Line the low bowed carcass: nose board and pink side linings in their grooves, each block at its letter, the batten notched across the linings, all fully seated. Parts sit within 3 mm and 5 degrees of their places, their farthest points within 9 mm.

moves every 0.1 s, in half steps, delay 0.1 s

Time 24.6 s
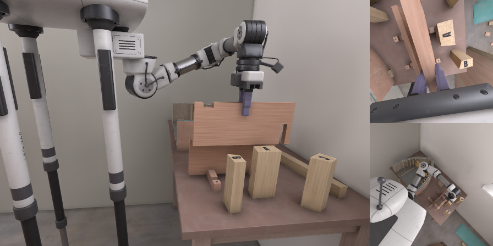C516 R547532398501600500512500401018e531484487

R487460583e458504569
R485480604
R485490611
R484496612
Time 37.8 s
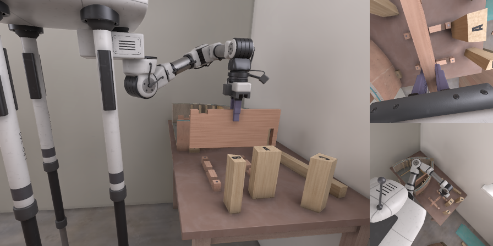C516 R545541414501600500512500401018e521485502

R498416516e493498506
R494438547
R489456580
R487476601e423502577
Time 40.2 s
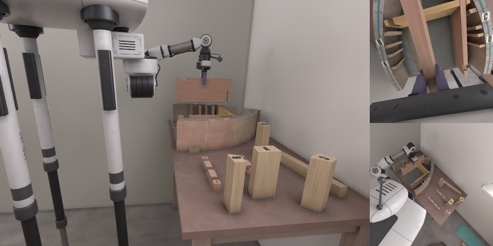C516 R528523539499600500512500401018e441489533

R488506608e502482494
R489518595502498501500e508500501
R493532575
R498534542
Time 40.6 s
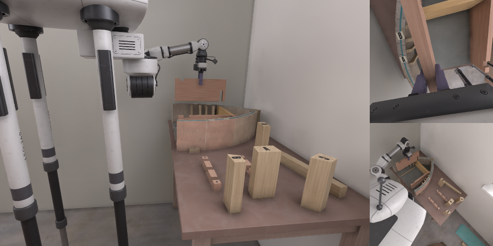C516 R525526561499600500513500401018e441488533

R500528515
R503514499
hold
hold
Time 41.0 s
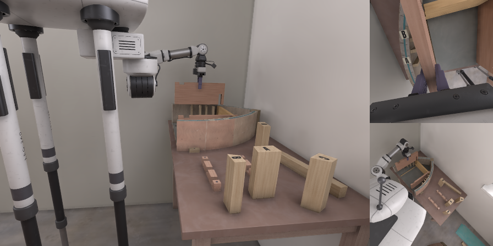C516 R524531564499600500513500401018e441492534

hold
R500502500
R502506501
R502512501
R501514498
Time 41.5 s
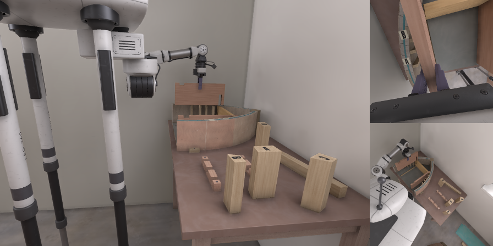C516 R525533565499600500513500401018e441492534

R500516500
R500518500
R500526500
R500536500
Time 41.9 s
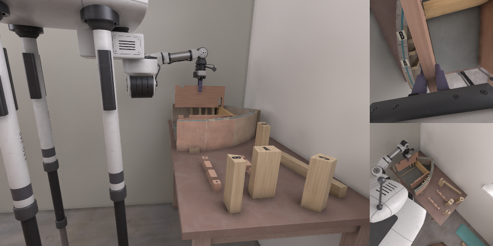C516 R525537564499600500513500401018e441494535

R498542499
R499542497
R501534498
R501526498
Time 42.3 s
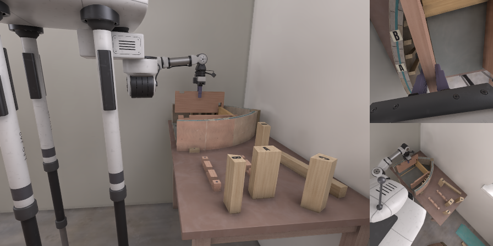C516 R525546564499600500513500401018e440498535

R500516500
R500506500
R500500500
hold
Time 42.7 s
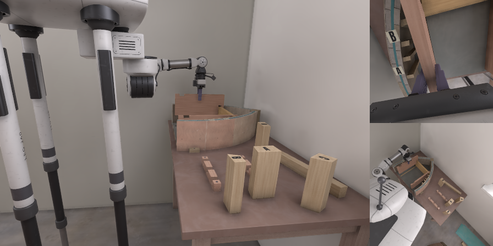C516 R525550564499600500513500401018e439500536

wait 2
R499500502
R499506502
R499508502
R498508499
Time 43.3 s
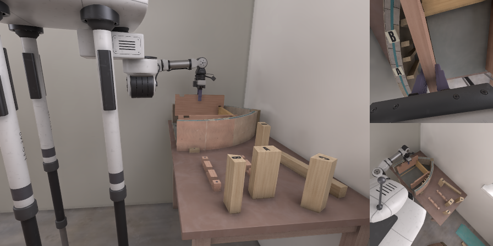C516 R525551565499600500513500401018e440501536

R498510499
R500512500
R500518500
R500526500499500502500
